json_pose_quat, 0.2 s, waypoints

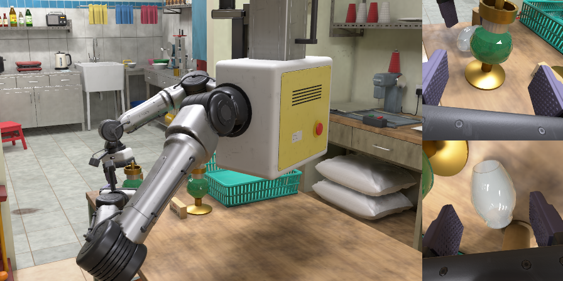R 527 81 890, -22 -6 -97, 93 28 -22, 78. L 374 202 923, 58 -81 -7, -81 -59 0, 94. Base. Camera -612 1037 1400, 60 -76 -25, -78 -62 0
{"right": {"position": [0.527, 0.081, 0.890], "rotation": [0.067, -0.595, -0.796, 0.091], "gripper": 0.078}, "left": {"position": [0.374, 0.202, 0.923], "rotation": [0.309, 0.652, -0.334, 0.606], "gripper": 0.094}, "base": [0.000, 0.000, 0.000]}

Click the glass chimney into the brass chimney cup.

{"right": {"position": [0.518, 0.079, 0.852], "gripper": 0.038}, "left": {"position": [0.373, 0.203, 0.924], "rotation": [0.311, 0.649, -0.337, 0.607]}}
